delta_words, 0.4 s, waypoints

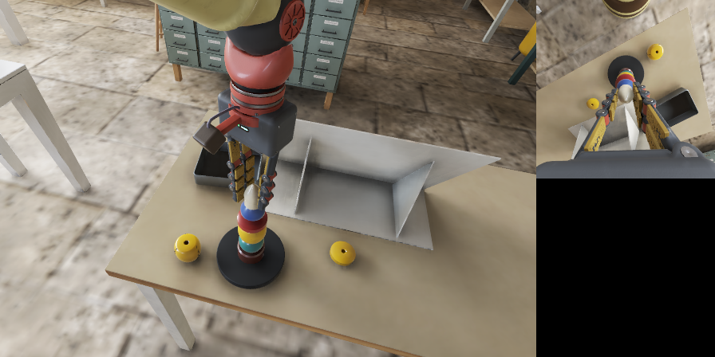R -1 378 306, 0 100 -1, -80 0 61, 29. Camera 604, 5 74 67, 100 -6 0

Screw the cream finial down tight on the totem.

R right 0 tipaway 0 open 16
